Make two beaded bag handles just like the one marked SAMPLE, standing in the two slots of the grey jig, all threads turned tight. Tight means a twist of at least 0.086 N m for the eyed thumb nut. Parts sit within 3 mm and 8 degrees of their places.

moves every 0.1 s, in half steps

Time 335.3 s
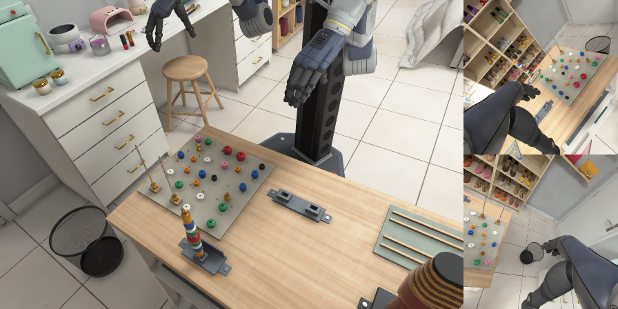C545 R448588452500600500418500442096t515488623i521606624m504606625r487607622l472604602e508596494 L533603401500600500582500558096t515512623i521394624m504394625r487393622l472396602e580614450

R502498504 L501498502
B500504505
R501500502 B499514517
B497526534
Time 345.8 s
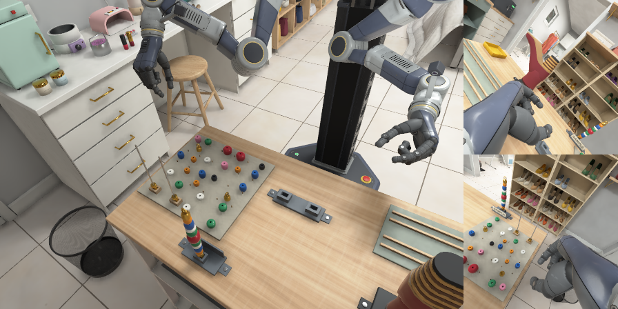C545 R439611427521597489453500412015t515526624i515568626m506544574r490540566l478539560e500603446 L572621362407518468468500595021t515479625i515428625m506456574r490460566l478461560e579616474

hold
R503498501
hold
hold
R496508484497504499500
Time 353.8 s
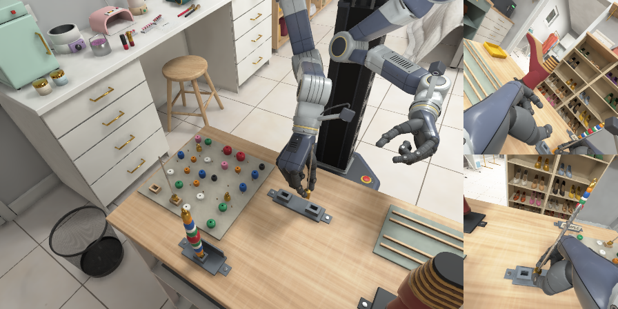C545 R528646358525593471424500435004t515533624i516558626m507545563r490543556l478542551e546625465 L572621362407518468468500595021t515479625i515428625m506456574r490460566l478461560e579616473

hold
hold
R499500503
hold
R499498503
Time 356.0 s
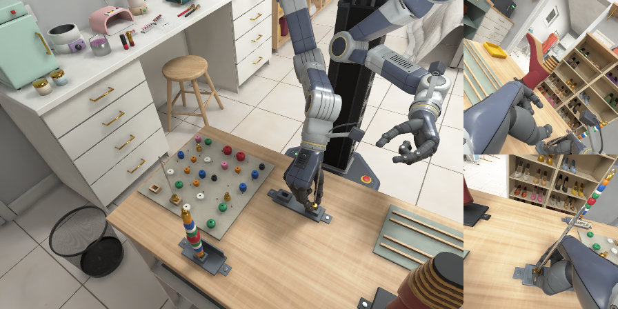C545 R532655353524594475424502435004t515533624i516558626m507545563r490543556l478542551e547622461 L572621362407518468468500595021t515479625i515428625m506456574r490460566l478461560e579616473

Rt501507498i501491497
Rt501505499i501493498m500499501r500500501
Rt501504499i501495498m500499502r500499502l501499501
Rt501503499i501497499
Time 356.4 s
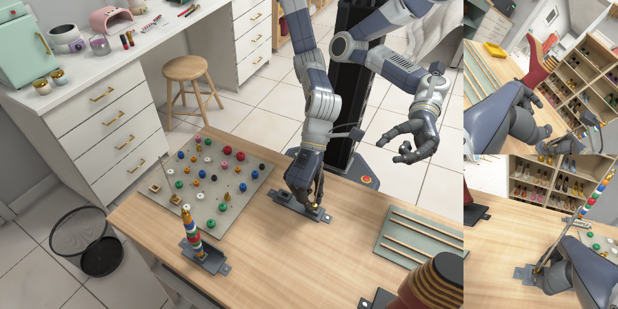C545 R532655353524594475424502435005t515532624i516558626m507545564r490543556l478542551e547622461 L572621362407518468468500595021t515479625i515428625m506456574r490460566l478461560e579616473

Rt500501500i500499500m500501500r500500499l500500501
Rt499500500i500501500m500501499l500501499
Rt500498500i500502500
Rt500497500i500503500m500500499l500500499
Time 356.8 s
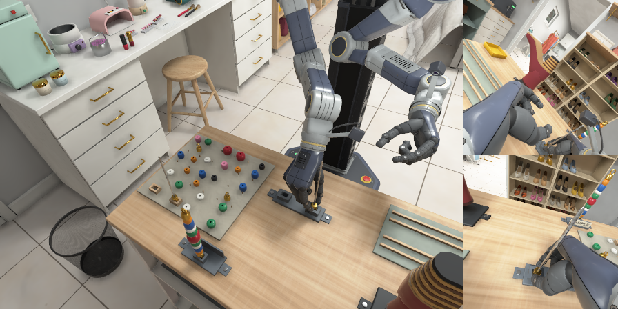C545 R532655353524594475424502435007t515530624i516560626m507545564r490543556l478542551e547622461 L572621362407518468468500595021t515479625i515428625m506456574r490460566l478461560e579616473

Rt500496500i499504500
Rt500495500i499508500m500500502r500499504l500498504
Rt500497500m500497505l500499503
Rt500499500m500498508r500498507l501498506
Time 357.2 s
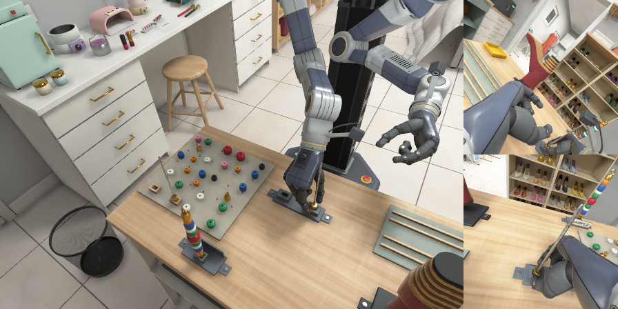C545 R532655353524594475424502435015t515525624i515567626m507544565r490542559l478541553e547622461 L572621362407518468468500595021t515479625i515428625m506456574r490460566l478461560e579616473

Rm500500505r500499504l501500503
Rm499501504r500500504l500500503
Rr500500502l500500502
Rm500499503r500500502
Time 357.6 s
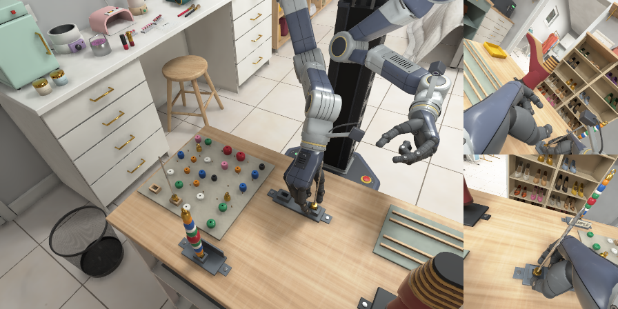C545 R532655353524594475424502435016t515525624i515569626m506544572r490541564l478540557e547622461 L572621362407518468468500595021t515479625i515428625m506456574r490460566l478461560e579616473

Rm500500502r500500502
Rm500500502r500500502l501500501
hold
hold
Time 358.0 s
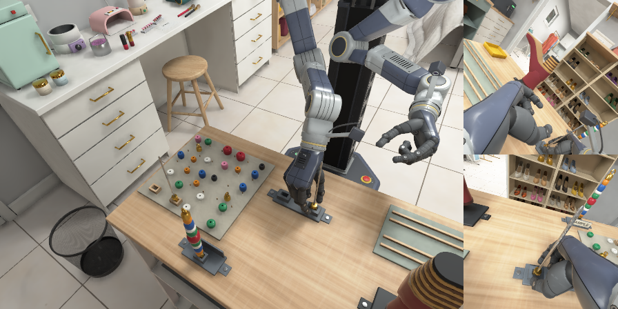C545 R532655353524594475424502435016t515526624i515569626m506543574r490541566l479540559e547622461 L572621362407518468468500595021t515479625i515428625m506456574r490460566l478461560e579616473

Rl500499501
R500496504
R489484515
R476472531
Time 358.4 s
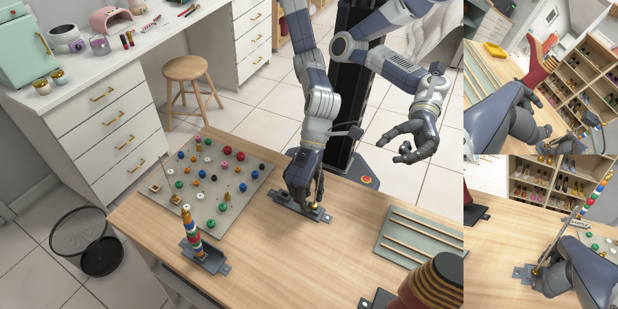C545 R531653354523594475424502435016t515526624i515569626m506543574r490541566l479539560e547623461 L572621362407518468468500595021t515479625i515428625m506456574r490460566l478461560e579616473

R462464544e498512522
R448462553500502500500t500499500i500500499
R434472561497506499500
R423488566497510499500
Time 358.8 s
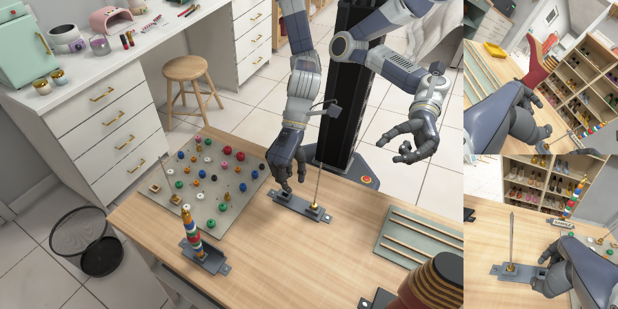C545 R520646365523594473423501436016t515525624i515569625m506543574r490541566l479539560e545626468 L572621362407518468468500595021t515479625i515428625m506456574r490460566l478461560e579616473

R421494567500510500500
R421492567498508501500
R419494567497508499500
R419494567497510499500
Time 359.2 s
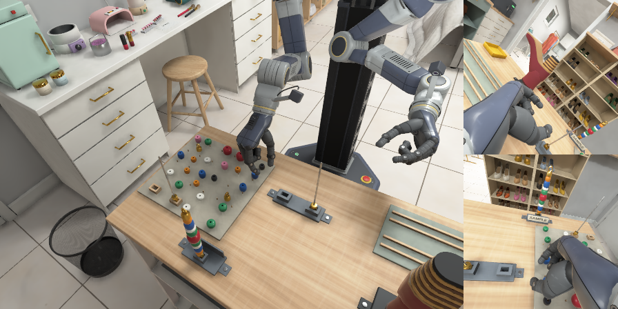C545 R501645380521593470419500442016t515525624i515569625m506543574r490541566l479539560e539631476 L572621362407518468468500595021t515479625i515428625m506456574r490460566l478461560e579616473

R422498564498510501500
R429506559500508500500
R455522538500506500500
R483534516
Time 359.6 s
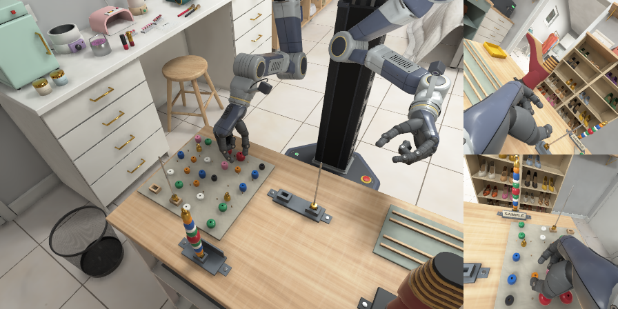C545 R487647391520593468415500447016t515525624i515569625m506543574r490541566l479539560e536633482 L572621362407518468468500595021t515479625i515428625m506456574r490460566l478461560e579616473

R498524505
hold
hold
hold
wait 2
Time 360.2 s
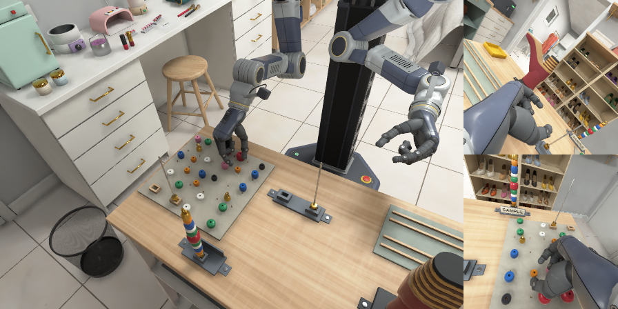C545 R486650392519593468415500447016t515525624i515569625m506543574r490541566l479539560e536633484 L572621362407518468468500595021t515479625i515428625m506456574r490460566l478461560e579616473

R502498499
hold
R502498499
hold
hold
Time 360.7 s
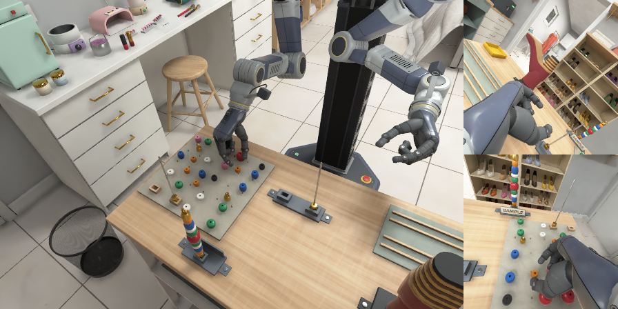C545 R486650391519593468415500447016t515525624i515569625m506543574r490541566l479539560e536633484 L572621362407518468468500595021t515479625i515428625m506456574r490460566l478461560e579616473

R500516500
R498532496
R500534496
R501528497
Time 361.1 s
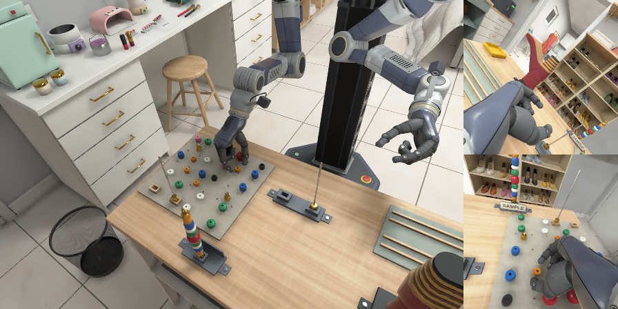C545 R486656390520593469415500447016t515525624i515569625m506543574r490541566l479539560e536633485 L572621362407518468468500595021t515479625i515428625m506456574r490460566l478461560e579616473

R501518502
hold
hold
Rt500504500i500497500
Rt500505500
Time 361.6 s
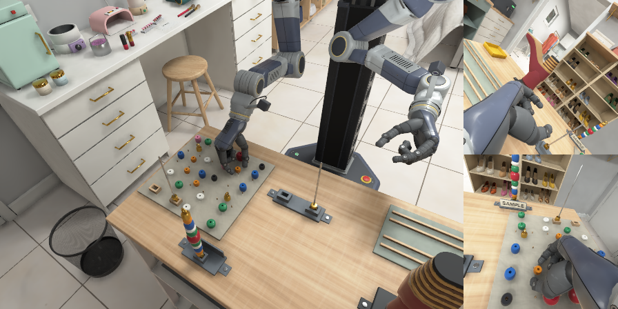C545 R486658390519593468415500447015t515525624i515568625m506543574r490541566l479539560e536634486 L572621362407518468468500595021t515479625i515428625m506456574r490460566l478461560e579616473

Rt500505500i500497500
Rt500504500i500496500
Rt500504500
Rt500504500i500496500
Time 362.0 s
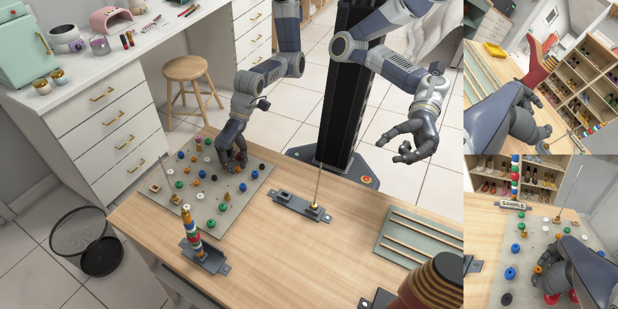C545 R486658390519593468415500447007t515531624i516564625m506543574r490541566l479539560e536634486 L572621362407518468468500595021t515479625i515428625m506456574r490460566l478461560e579616473

Rt500504500i500496500
Rt500504500i500496500
Rt500503499i500497499r500500499l500500499
Rt500505498i500495498m500500497r500500497l501500497
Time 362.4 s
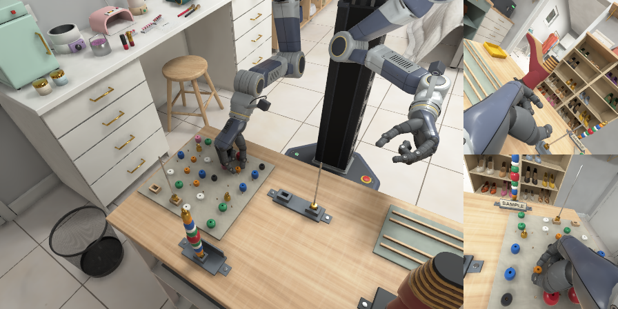C545 R486658390519593468415500447004t515533625i515562626m506543574r490541566l479539560e535634486 L572621362407518468468500595021t515479625i515428625m506456574r490460566l478461560e579616473

Ri501495498
Rt500508498i501493498m500500497r500500497l501500497
Rm500500497r500500497l500500497
Rm500500497
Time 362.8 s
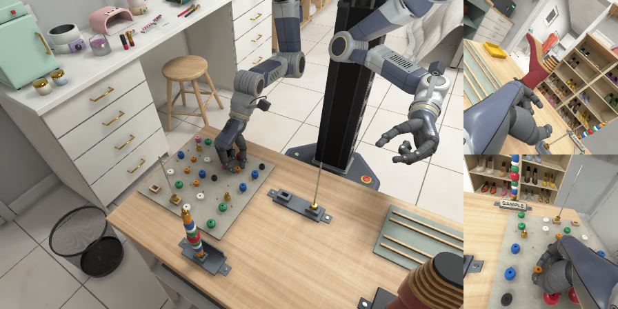C545 R486658390519593468415500447003t515534624i516561625m506544570r491540562l479539556e536634486 L572621362407518468468500595021t515479625i515428625m506456574r490460566l478461560e579616473

Rm500500497r500500497l500501498
R501496502m500500497
R501478502m500500497r499501498l500501499
R504454498
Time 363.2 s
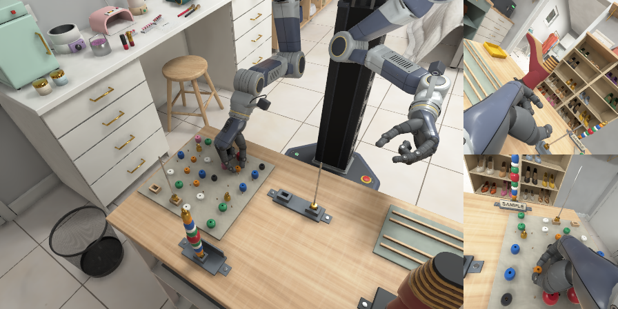C545 R486656390519593468415500447003t515534624i515561625m506544567r490541559l479540554e536633486 L572621362407518468468500595021t515479625i515428625m506456574r490460566l478461560e579616473

R512432493e511492463
R524420484m500501499r500501499l500501499
R544424471
R559434459
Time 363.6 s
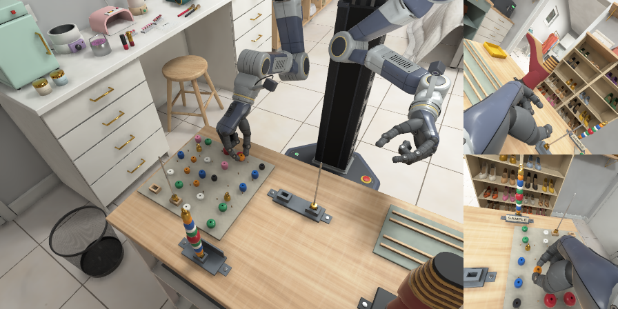C545 R491640387519593468415500447004t515534624i515561625m506545565r490542558l478541553e538631476 L572621362407518468468500595021t515479625i515428625m506456574r490460566l478461560e579616473

R565442454
R567444453
R566444456
R568444455
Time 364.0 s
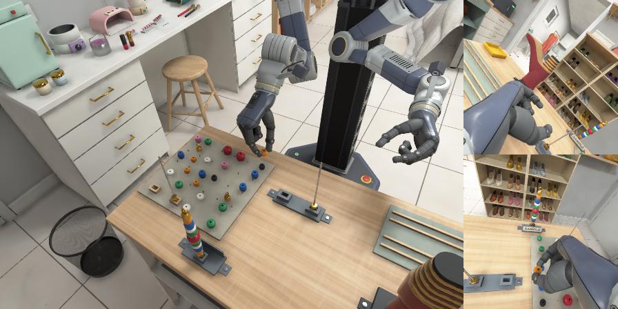C545 R506627376519593468415500448004t515534624i515561625m506545565r490542558l478541553e543626466 L572621362407518468468500595021t515479625i515428625m506456574r490460566l478461560e579616473

R567444453
R565444454
R565444454e533458454
R564448455
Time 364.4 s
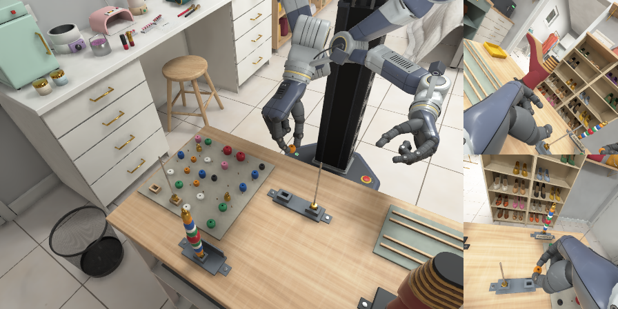C545 R521615366519593468415500448004t515534624i515561625m506545565r490542558l478541553e549617455 L572621362407518468468500595021t515479625i515428625m506456574r490460566l478461560e579616474

R557464455
R545482456
R532496461
R522502469497500499500
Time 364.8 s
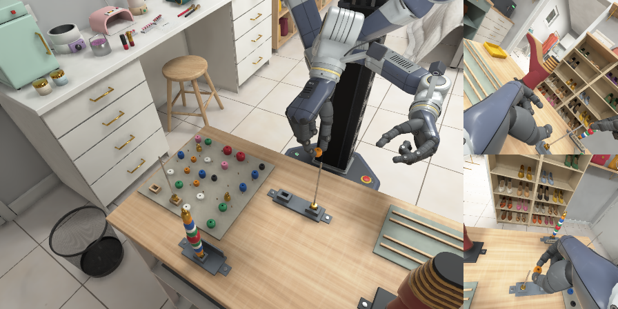C545 R532610356519593469415500447004t515534624i515561625m506545565r490542558l478541553e553610449 L572621362407518468468500595021t515479625i515428625m506456574r490460566l478461560e579616474

R511502485
R503500497
hold
hold
hold
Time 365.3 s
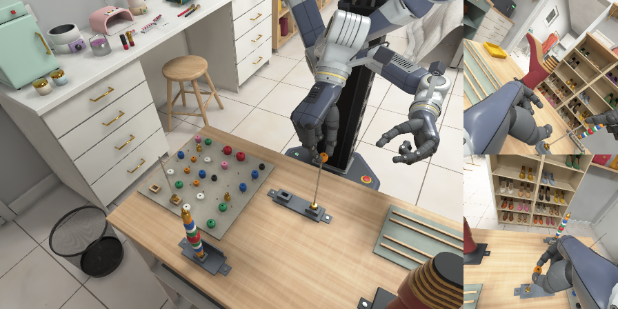C545 R533611353520593468415500448004t515534624i515561625m506545565r490542558l478541553e554609448 L572621362407518468468500595021t515479625i515428625m506456574r490460566l478461560e579616473

hold
R498500505
hold
hold
hold
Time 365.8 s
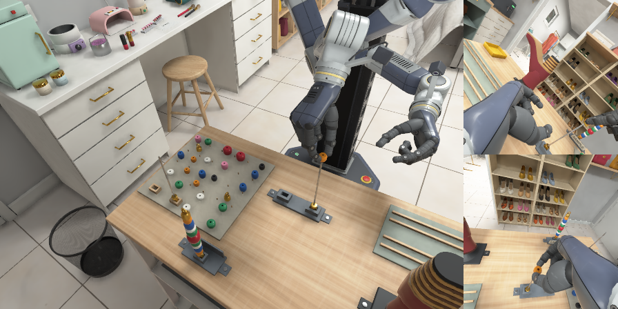C545 R533611354520593468415500448004t515534624i515561625m506545565r490542558l478541553e553609448 L572621362407518468468500595021t515479625i515428625m506456574r490460566l478461560e579616473

R501502502
R501504502
R502506504
R502508504
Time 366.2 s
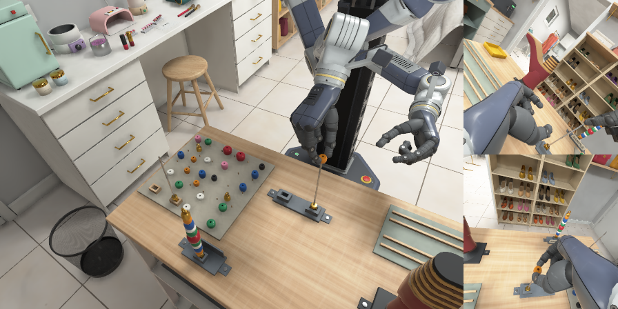C545 R533612354520593468415500448004t515534624i515561625m506545565r490542558l478541553e553610449 L572621362407518468468500595021t515479625i515428625m506456574r490460566l478461560e579616473

R501508502
R499510503
R499512503
R501514502
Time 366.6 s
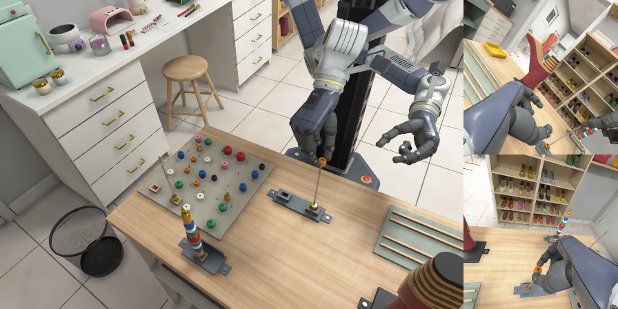C545 R533615354520593468415500448004t515534624i515561625m506545565r490542558l478541553e553611450 L572621362407518468468500595021t515479625i515428625m506456574r490460566l478461560e579616473

R501514502
R499512503
hold
hold
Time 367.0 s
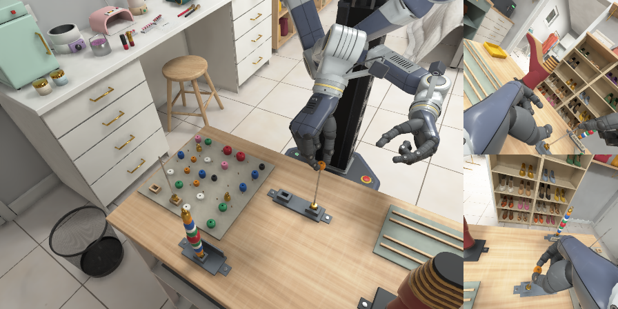C545 R533617354520593468415500448004t515534624i515561625m506545565r490542558l478541553e553612451 L572621362407518468468500595021t515479625i515428625m506456574r490460566l478461560e579616473

R501498502
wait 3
R499514503
R499534503
R501556502
